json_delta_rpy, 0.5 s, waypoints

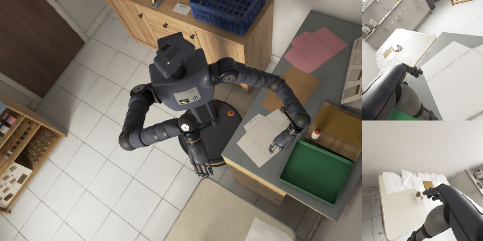R 508 36 1245, 0 0 -100, 100 0 0, 96, tips 15 -12 123, 21 106 124, 4 106 125, -13 107 122, -28 104 102. L 422 388 882, 1 -2 -100, -41 91 -3, 96, tips 15 12 123, 23 -106 124, 6 -106 125, -10 -40 66, -21 -39 60. Base. Camera 843 176 2454, -40 -16 -90, 19 95 -25

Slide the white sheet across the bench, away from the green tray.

{"right": {"position": {"x": -0.2, "y": -0.6, "z": 0.4}}, "left": {"position": {"x": -1.3, "y": -1.2, "z": -40.0}, "rotation": {"roll": 0.0, "pitch": 0.1, "yaw": 0.1}, "thumb": {"thumb_x": -0.1, "thumb_y": -0.3, "thumb_z": 0.1}, "index": {"index_x": -0.1, "index_y": -0.1, "index_z": 0.0}, "middle": {"middle_x": 0.1, "middle_y": 0.0, "middle_z": 0.0}, "ring": {"ring_x": 0.0, "ring_y": 0.1, "ring_z": 0.6}, "little": {"little_x": 0.2, "little_y": -0.1, "little_z": 0.0}}, "base": {"forward": -0.5, "left": 0.0, "turn_left": 0.0}}
